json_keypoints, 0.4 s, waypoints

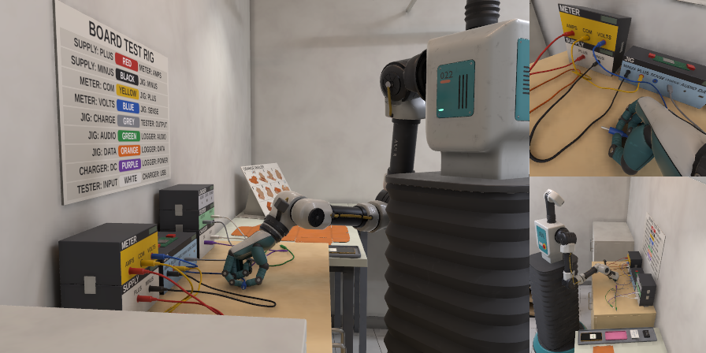R 416 -269 870, 25 36 -90, 83 -56 0, 0, tips 18 35 106, 19 55 108, 7 43 64, -10 41 57, -22 41 52. Base. Camera 854 589 1198, -50 -86 -8, -87 50 -1
{"arm": {"points": [386.8, -312.4, 978.1, 408.1, -263.3, 870.2, 424.6, -274.5, 870.2], "thumb": [17.8, 35.1, 105.7], "index": [18.7, 55.3, 107.6], "middle": [6.7, 43.4, 64.4], "ring": [-9.8, 41.3, 57.5], "little": [-21.6, 40.8, 52.3]}, "base": [0.0, 0.0, 0.000]}

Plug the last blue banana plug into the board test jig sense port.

{"arm": {"points": [382.1, -319.0, 1007.7, 406.0, -270.8, 899.9, 421.9, -282.9, 899.9], "thumb": [18.8, 38.6, 103.7], "index": [19.7, 51.8, 105.6], "middle": [6.7, 43.8, 63.6], "ring": [-9.9, 41.7, 56.6], "little": [-21.4, 41.2, 51.4]}}
